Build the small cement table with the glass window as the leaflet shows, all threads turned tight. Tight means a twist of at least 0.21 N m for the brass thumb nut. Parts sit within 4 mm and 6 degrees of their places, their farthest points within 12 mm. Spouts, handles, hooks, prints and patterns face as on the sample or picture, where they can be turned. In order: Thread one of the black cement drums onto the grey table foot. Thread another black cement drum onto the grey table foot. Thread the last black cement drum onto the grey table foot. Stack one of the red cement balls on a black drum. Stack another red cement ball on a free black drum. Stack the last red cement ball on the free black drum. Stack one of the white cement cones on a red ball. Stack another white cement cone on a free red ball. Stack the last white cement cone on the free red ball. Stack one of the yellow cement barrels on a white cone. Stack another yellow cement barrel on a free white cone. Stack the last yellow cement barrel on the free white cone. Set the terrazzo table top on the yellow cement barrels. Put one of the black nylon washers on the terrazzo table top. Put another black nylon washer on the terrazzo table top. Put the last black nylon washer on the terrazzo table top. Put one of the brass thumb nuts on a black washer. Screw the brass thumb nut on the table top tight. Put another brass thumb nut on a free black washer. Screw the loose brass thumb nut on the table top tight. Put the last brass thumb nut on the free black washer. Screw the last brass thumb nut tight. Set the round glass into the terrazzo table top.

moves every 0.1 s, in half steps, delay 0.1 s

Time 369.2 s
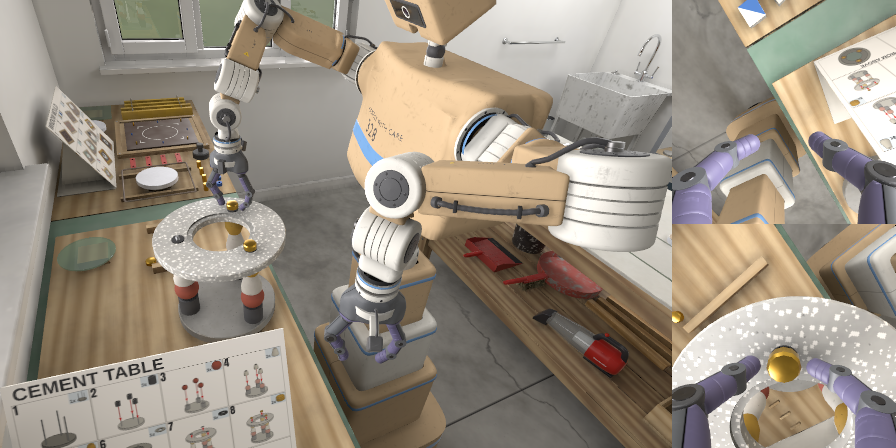C536 R449643459500600500600500493039t500471646i500528646e462545506 L524634346499600500400499503042t500529646i500471646e573547333

R501498504500392500500e501502494
R502496503500390500500e501502494
R502496503500394500500e499504496
R502498503500390500500
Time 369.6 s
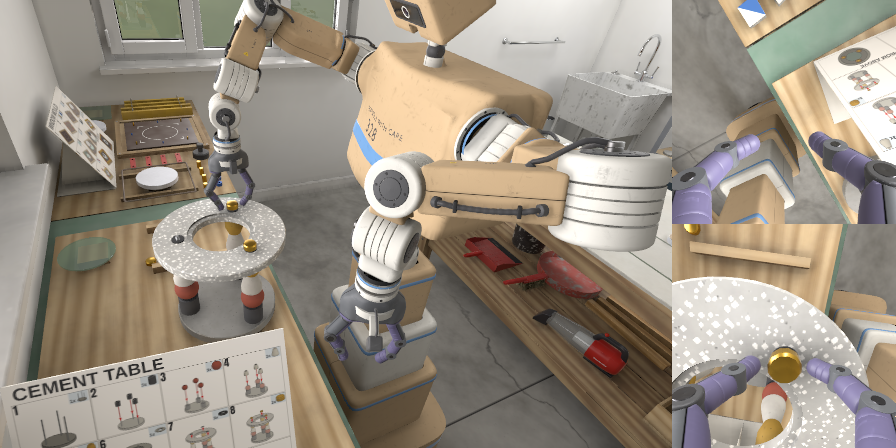C536 R449643460500600500569500573039t500471646i500528646e462545506 L524634346499600500400499503042t500529646i500471646e573547333

R502498503500390500500e499506496
R502498503500392500500
R501498504500390500500e500504497
R501496504500390500500e499504496
